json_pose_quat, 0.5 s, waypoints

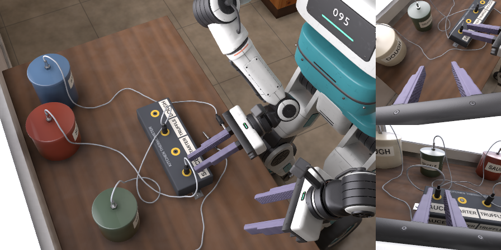R 517 -17 75, 93 -13 -35, -13 -99 1, 25. L 523 213 204, 33 -48 -81, -82 -57 0, 60. Camera 849 465 1110, -30 -47 -83, -83 55 -1
{"right": {"position": [0.517, -0.017, 0.075], "rotation": [0.041, 0.820, -0.053, 0.569], "gripper": 0.025}, "left": {"position": [0.523, 0.213, 0.204], "rotation": [0.144, 0.842, -0.442, 0.273], "gripper": 0.060}}

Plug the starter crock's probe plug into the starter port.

{"right": {"position": [0.457, -0.021, 0.121], "rotation": [0.080, 0.896, -0.182, 0.397]}}
